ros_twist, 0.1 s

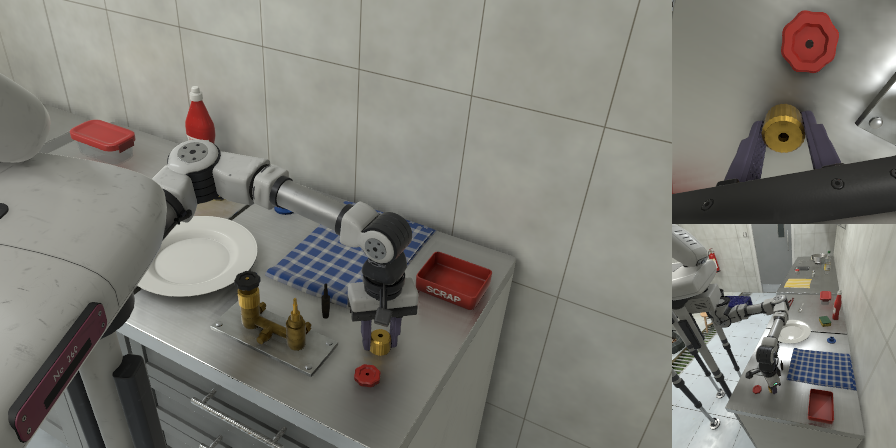R 484 -429 19, 0 -1 -100, -35 94 0, 37. Base. Camera -333 -499 841, 80 15 -57, 19 -98 1

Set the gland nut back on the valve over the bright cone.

twist: {linear: {x: -0.005, y: 0.024, z: 0.136}, angular: {x: 0.00, y: 0.00, z: 0.00}}
gripper: {position: 0.027}
cmd_vel: {linear: {x: 0.000, y: 0.000}, angular: {z: 0.00}}
